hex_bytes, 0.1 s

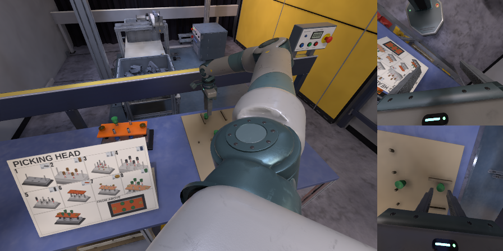R 113 653 783, 7 100 2, -24 0 97, 44. L -466 355 -15, 0 100 0, -46 0 -89, 128. Base. Head -62 45. Camera 722, 0 70 71, 100 0 0

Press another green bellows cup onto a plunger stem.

80D80089A800800800A76800800800800800800000800800800800800
